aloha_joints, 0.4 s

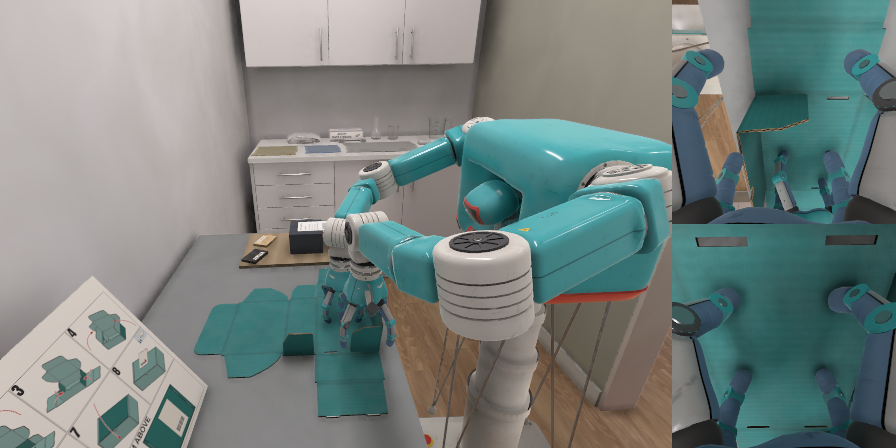R joints 70 14 -74 73 70 -83 -64, 450 -1 815, 0 0 -100, -71 70 0, 85, tips 0 -49 123, 50 0 123, 0 49 123, -50 0 123. L joints 76 49 -81 110 -98 79 123, 411 161 892, 1 0 -100, 69 72 1, 110, tips 0 62 123, 62 0 123, 0 -62 123, -61 0 123. Torso joints 458. Base. Camera 476 745 1374, -2 -92 -40, -100 2 -1
[1.333, 0.847, -1.413, 1.912, -1.708, 1.374, 2.146, 0.88, 0.000, 0.062, 0.123, 0.062, 0.000, 0.123, 0.000, -0.062, 0.123, -0.061, 0.000, 0.123, 1.218, 0.237, -1.287, 1.268, 1.217, -1.448, -1.113, 0.67, 0.000, -0.049, 0.123, 0.050, 0.000, 0.123, 0.000, 0.049, 0.123, -0.050, 0.000, 0.123, 0.458, 0.000, 0.000, 0.000]

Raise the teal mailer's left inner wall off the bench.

[1.330, 0.916, -1.398, 1.932, -1.682, 1.379, 2.097, 0.77, 0.000, 0.048, 0.123, 0.042, 0.000, 0.123, 0.000, -0.061, 0.123, -0.042, 0.000, 0.123, 1.201, 0.229, -1.303, 1.257, 1.196, -1.423, -1.110, 0.69, 0.000, -0.049, 0.123, 0.046, 0.000, 0.125, 0.000, 0.051, 0.123, -0.056, 0.000, 0.123, 0.458, 0.000, 0.000, 0.000]
